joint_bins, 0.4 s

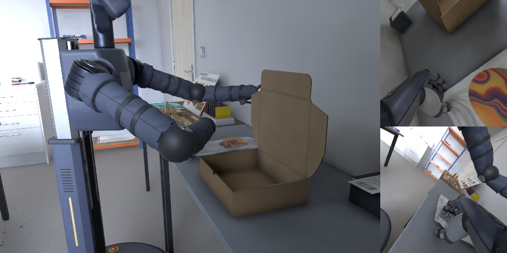R joints 62 28 -91 108 102 -38 -50, 326 87 25, -12 32 -94, -32 88 34, 34, tips 15 22 125, 21 71 125, 4 71 125, -12 72 122, -28 73 109. L joints 64 25 -55 56 71 -82 -48, 640 210 25, -11 32 -94, -32 89 34, 34, tips 15 -22 124, 21 -71 125, 4 -71 125, -13 -71 122, -27 -73 109. Torso joints 636. Base. Camera 419 -1044 433, -7 96 -25, 100 7 -4

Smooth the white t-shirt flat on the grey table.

127 136 132 130 135 123 120 89 128 128 128 128 128 128 128 128 128 128 128 128 128 128 128 131 120 127 121 126 128 129 90 128 128 128 128 128 128 128 128 128 128 128 128 128 128 128 128 128 128 128
